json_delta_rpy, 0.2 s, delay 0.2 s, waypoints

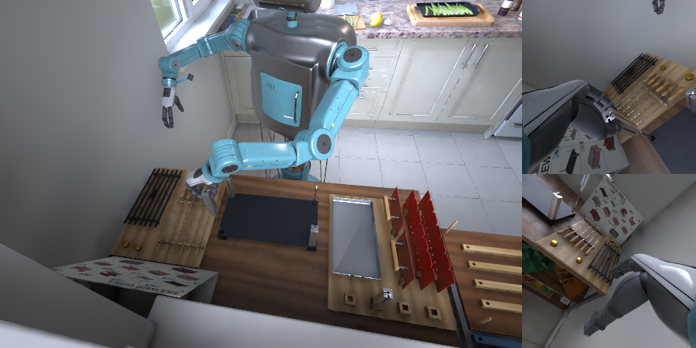R 386 -403 217, 0 0 -100, 90 43 0, 96, tips 15 -12 123, 21 106 124, 4 106 125. L 619 85 284, 0 0 -100, -50 86 0, 18, tips 15 -30 124, 23 -63 126, 7 -63 125. Base. Camera 837 552 921, -46 -46 -76, -64 76 -8

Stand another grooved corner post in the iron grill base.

{"right": {"position": {"x": 0.2, "y": -0.7, "z": 0.5}, "thumb": {"thumb_x": -0.1, "thumb_y": 0.1, "thumb_z": 0.0}, "index": {"index_x": 0.1, "index_y": 0.0, "index_z": 0.0}}, "left": {"position": {"x": 0.0, "y": 0.0, "z": -10.0}, "rotation": {"roll": 0.1, "pitch": 0.1, "yaw": 0.4}, "grip": 0.04, "thumb": {"thumb_x": 1.9, "thumb_y": -18.8, "thumb_z": -5.8}, "index": {"index_x": -1.4, "index_y": 9.8, "index_z": -2.9}, "middle": {"middle_x": -0.7, "middle_y": 9.6, "middle_z": -3.9}}, "base": {"forward": -0.6, "left": 0.4, "turn_left": 0.0}}
